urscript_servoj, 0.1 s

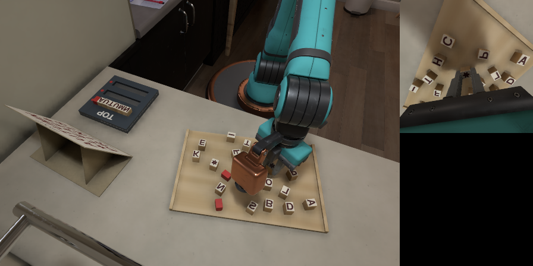R joints 5 7 107 0 66 39, 698 -53 819, 0 0 -100, 69 72 0, 21. Camera 1045 -190 1363, -61 -8 -79, -15 99 2
servoj([0.0836, 0.1204, 1.8643, 0.0023, 1.1552, 0.6832])
rq_move(207)

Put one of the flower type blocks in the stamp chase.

servoj([0.0878, 0.1088, 1.8382, 0.0024, 1.1934, 0.6834])
rq_move(254)
